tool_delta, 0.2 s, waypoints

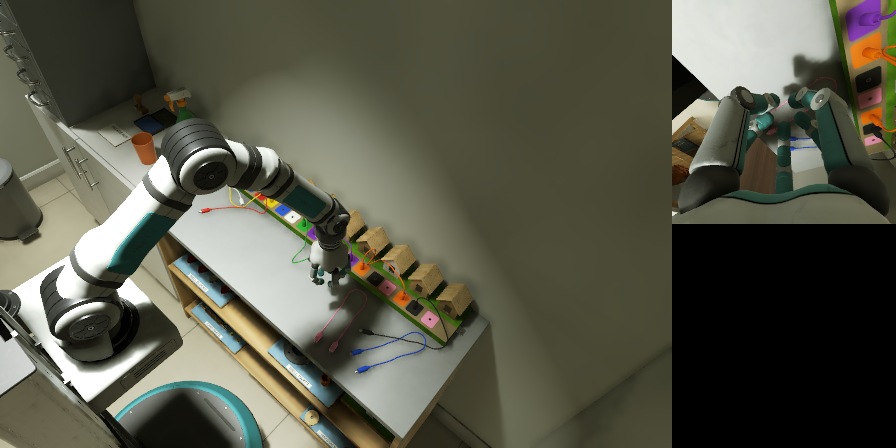R 38 1077 711, 1 100 -1, 83 -1 -56, 27, tips 0 -22 147, 21 -7 147, 13 17 146, -13 17 146, -21 -7 147. Base. Camera 1203, 4 77 64, 100 -6 0

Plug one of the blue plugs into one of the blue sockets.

R497509500502501503499t500500500i500500500m500500500r500500499l500499500 B500500500
